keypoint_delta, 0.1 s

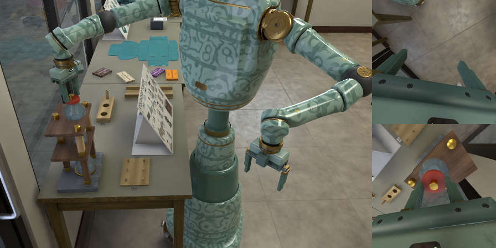R -405 659 1099, 2 100 0, -43 1 -90, 46. L 266 762 795, 0 100 0, 74 0 -67, 110. Base. Camera 1051, 2 58 82, 100 -3 0

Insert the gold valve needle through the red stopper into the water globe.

R500500500502500504498500495 L500500500 B500500500
